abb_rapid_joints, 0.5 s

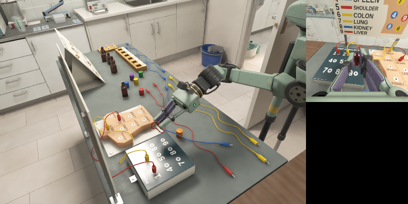R joints 85 77 -68 126 -125 58 35, 788 -157 140, 92 8 -39, 10 -100 2, 13. Torso joints 568. Base. Camera 1032 283 611, -35 -71 -60, -87 49 -7
MoveAbsJ [85.5,77.2,-67.8,125.9,-124.6,58.0,34.6], vmax, fine, tool0;
g_MoveTo 13.0;
Set_torso [568.1];
Set_base [0.0,0.0,0.0];

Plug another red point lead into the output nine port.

MoveAbsJ [88.0,70.7,-72.7,127.2,-129.7,52.6,31.1], vmax, fine, tool0;
g_MoveTo 11.1;
Set_base [0.0,-0.2,0.0];
